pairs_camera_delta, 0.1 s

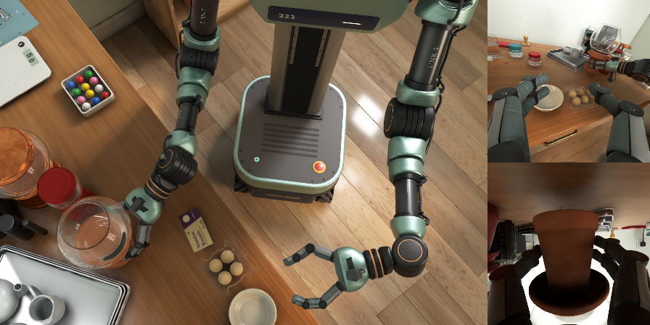R -302 184 1090, -65 75 12, 72 65 -24, 72, tips 0 -47 146, 12 43 147, -12 41 147. L 107 244 973, -97 23 12, -22 -97 14, 60, tips 0 39 146, 12 -38 147, -12 -38 146. Camera 1162, 0 -35 -94

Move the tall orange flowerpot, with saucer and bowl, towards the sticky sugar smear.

R: position x=-14 y=-5 z=+10 rotation rx=-0.4 ry=+1.6 rz=+4.2 grip=-15 thumb thumb_x=+0 thumb_y=+26 thumb_z=-4 index index_x=+0 index_y=-25 index_z=-3 middle middle_x=+0 middle_y=-21 middle_z=-3 | L: position x=+0 y=-1 z=+0 grip=+1 thumb thumb_x=+0 thumb_y=+0 thumb_z=+0 index index_x=+0 index_y=+0 index_z=+0 middle middle_x=+0 middle_y=+0 middle_z=+0
